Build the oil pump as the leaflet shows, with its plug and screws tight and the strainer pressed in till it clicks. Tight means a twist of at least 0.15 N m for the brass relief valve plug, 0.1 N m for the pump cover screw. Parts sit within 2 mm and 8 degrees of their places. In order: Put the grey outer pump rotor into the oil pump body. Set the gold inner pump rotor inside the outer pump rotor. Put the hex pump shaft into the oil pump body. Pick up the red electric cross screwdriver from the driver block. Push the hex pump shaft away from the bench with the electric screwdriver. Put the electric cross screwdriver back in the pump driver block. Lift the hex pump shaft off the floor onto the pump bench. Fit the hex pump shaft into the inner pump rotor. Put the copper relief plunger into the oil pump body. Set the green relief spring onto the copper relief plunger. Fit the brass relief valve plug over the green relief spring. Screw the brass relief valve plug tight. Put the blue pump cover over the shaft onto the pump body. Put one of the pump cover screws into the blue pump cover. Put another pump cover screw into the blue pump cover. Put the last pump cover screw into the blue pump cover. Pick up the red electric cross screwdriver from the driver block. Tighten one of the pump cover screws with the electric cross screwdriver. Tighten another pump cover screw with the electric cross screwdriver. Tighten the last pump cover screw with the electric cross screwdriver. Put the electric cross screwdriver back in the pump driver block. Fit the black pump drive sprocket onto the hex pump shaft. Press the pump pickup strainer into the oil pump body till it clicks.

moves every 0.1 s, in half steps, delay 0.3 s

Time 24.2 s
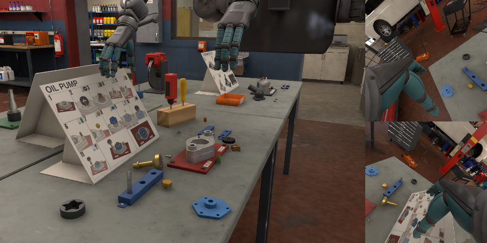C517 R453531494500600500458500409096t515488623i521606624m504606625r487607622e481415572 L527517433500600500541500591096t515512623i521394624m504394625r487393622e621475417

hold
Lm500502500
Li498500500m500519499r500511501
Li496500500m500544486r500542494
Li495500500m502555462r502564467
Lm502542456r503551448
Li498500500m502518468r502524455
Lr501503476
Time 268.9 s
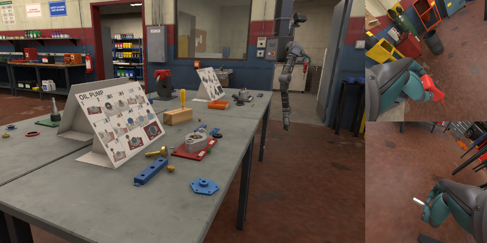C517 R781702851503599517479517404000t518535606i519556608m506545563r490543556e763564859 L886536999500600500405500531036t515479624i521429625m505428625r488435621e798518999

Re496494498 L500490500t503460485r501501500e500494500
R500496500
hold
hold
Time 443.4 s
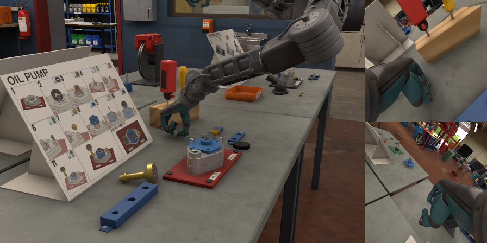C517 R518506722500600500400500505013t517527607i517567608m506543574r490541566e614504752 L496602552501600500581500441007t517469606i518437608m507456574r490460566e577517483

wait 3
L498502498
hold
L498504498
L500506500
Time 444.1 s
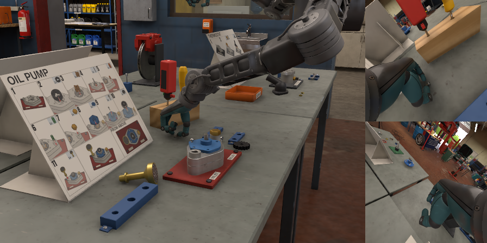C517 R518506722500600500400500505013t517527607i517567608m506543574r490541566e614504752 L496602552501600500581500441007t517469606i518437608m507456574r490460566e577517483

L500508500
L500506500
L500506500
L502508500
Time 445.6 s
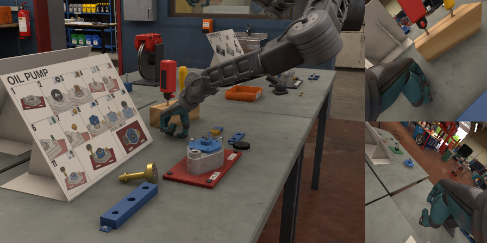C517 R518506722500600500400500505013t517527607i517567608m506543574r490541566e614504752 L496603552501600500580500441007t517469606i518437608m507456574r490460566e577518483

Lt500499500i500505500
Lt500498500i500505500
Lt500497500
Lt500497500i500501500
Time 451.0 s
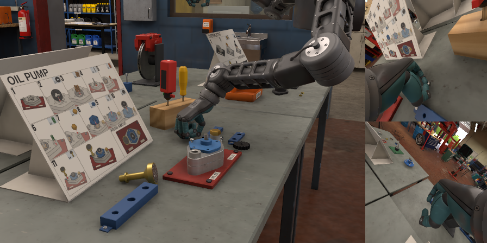C517 R518506722500600500400500505013t517527607i517567608m506543574r490541566e614504752 L506603546500600500592500540000t517463606i519449608m507456568r490459561e587530488

Lt500503500r500501504
Li499494500
Lm499500502r500500503
Lm499500504
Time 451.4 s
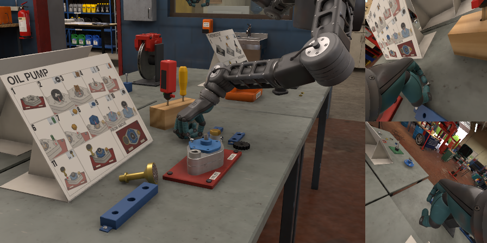C517 R518506722500600500400500505013t517527607i517567608m506543574r490541566e614504752 L506603546500600500592500540004t517469607i518443608m507456569r490459561e587531488

Lm500500502
Lm500500502
hold
hold
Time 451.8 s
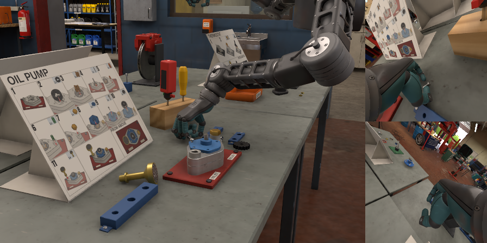C517 R518506722500600500400500505013t517527607i517567608m506543574r490541566e614504752 L506603546500600500592500540008t517470606i518436608m506457572r490460566e587531488

L500480500
L500460500500506500500
L498460502500526500500
L496476504500546500500
L496488504500560500500
L494492504500568500500
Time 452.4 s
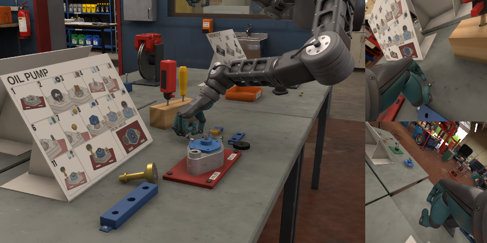C517 R518506722500600500400500505013t517527607i517567608m506543574r490541566e614504752 L507599546500600500592500539008t517470606i518436608m506457574r490460566e587529486

L494494504500570500500
L494494504500570500500
L494494506500570498500
L494494504500570498500
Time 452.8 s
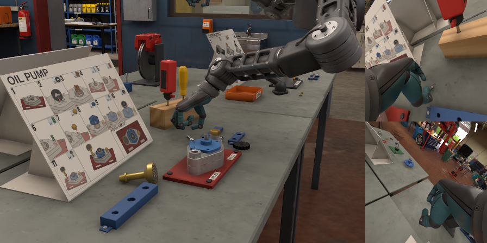C517 R518506722500600500400500505013t517527607i517567608m506543574r490541566e614504752 L506596547500600500600500502008t517470606i518436608m506457574r490460566e587520480

L494494504502568500500
L494494502502564500500e472466496
L494496502500562500500
L492494502500562500500
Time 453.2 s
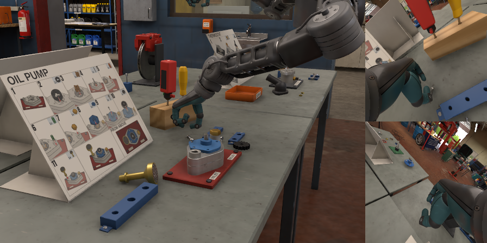C517 R518506722500600500400500505013t517527607i517567608m506543574r490541566e614504752 L505594548501600499589499455008t517470606i518436608m506457574r490460566e585512477

L496496506500564498500
L496494506500568498500
L494494508502570500500
L494494506502572500500
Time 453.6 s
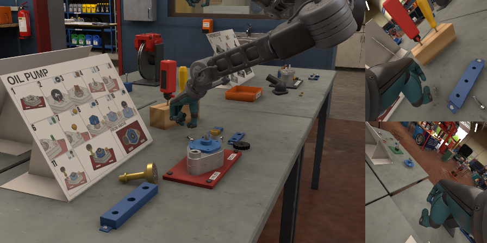C517 R518506722500600500400500505013t517527607i517567608m506543574r490541566e614504752 L503593549500600499561499421008t517470606i518436608m506457574r490460566e580507477

L494494506500572500500
L496494506500572500500
L494492506500570500500
L494494506498570498500
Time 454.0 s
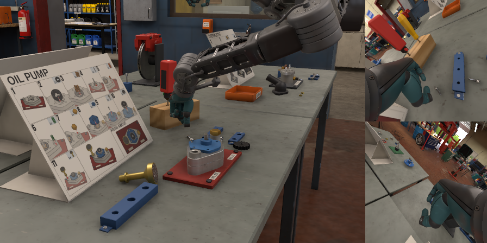C517 R518506722500600500400500505013t517527607i517567608m506543574r490541566e614504752 L502592550500600500518500402008t517470606i518436608m506457574r490460566e574511481

L494494504498570500500e444508546
L494496506498572500500
L494494504500572500500
L494496506500570498500
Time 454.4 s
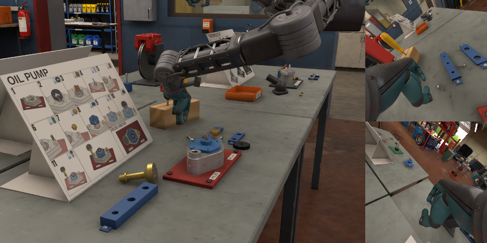C517 R518506722500600500400500505013t517527607i517567608m506543574r490541566e614504752 L501591551500600500470500405008t517470606i518436608m506457574r490460566e565515489

L494494506498566498500e452494546
L494496504498560500500
L496500502498548500500
L500512502500528500500
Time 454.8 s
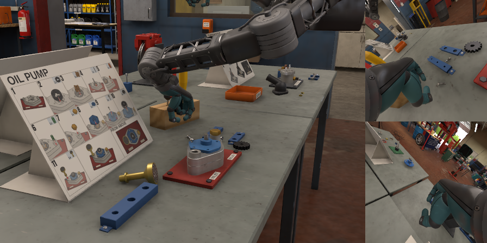C517 R518506722500600500400500505013t517527607i517567608m506543574r490541566e614504752 L500590552500600501428501431008t517470606i518436608m506457574r490460566e555516498

L500516502500512500500
L500512500
hold
hold
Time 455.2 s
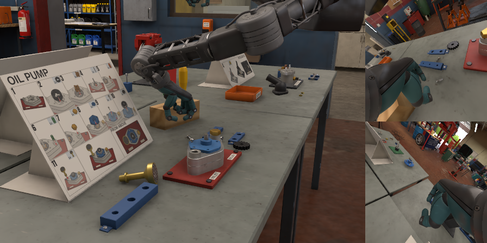C517 R518506722500600500400500505013t517527607i517567608m506543574r490541566e614504752 L499589552500600500410500457008t517470606i518436608m506457574r490460566e549516505

L510506496498500500500
L522516490
L532528486500502500500e516500480
L534534486500502500500
